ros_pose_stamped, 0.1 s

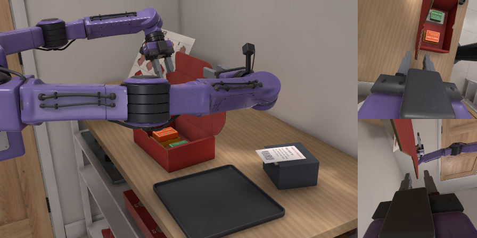R 664 -128 276, 3 100 0, -100 3 2, 35. L 669 166 192, -3 -54 -84, -100 2 2, 35. Base. Camera 26 -1025 596, 46 80 -39, 86 -51 -3
right_pose: {position: {x: 0.6638, y: -0.1276, z: 0.2765}, orientation: {x: -0.490, y: 0.512, z: 0.496, w: 0.502}}
right_gripper: {position: 0.0349}
left_pose: {position: {x: 0.6691, y: 0.1657, z: 0.1921}, orientation: {x: 0.672, y: -0.684, z: 0.191, w: 0.209}}
left_gripper: {position: 0.0345}
base: {forward: 0.0000, left: 0.0000, turn_left: 0.000}

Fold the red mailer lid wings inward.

right_pose: {position: {x: 0.6629, y: -0.1169, z: 0.2772}, orientation: {x: -0.491, y: 0.510, z: 0.498, w: 0.502}}
left_pose: {position: {x: 0.6679, y: 0.1580, z: 0.1819}, orientation: {x: 0.672, y: -0.684, z: 0.192, w: 0.208}}
